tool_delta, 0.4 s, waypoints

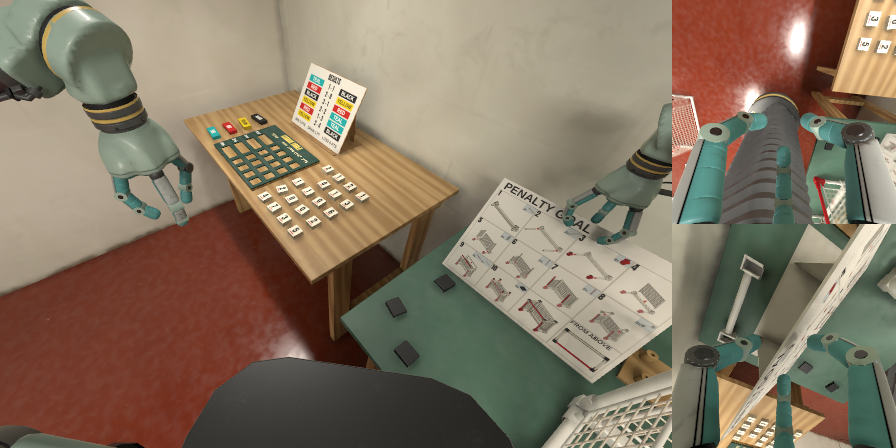R 569 452 426, 0 100 0, -80 0 -60, 59, tips 0 -38 146, 33 19 146, -33 19 147. L -272 316 339, 0 100 0, 29 0 96, 44, tips 0 30 147, 26 -15 147, -26 -15 147. Base. Head 8 46. Camera 714, 0 72 69, 100 0 0

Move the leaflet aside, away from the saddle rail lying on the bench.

R500501508501501500500t500500500i500500500m500500500 L501500500500500500499t500500500i500500499m500500500 B500500500
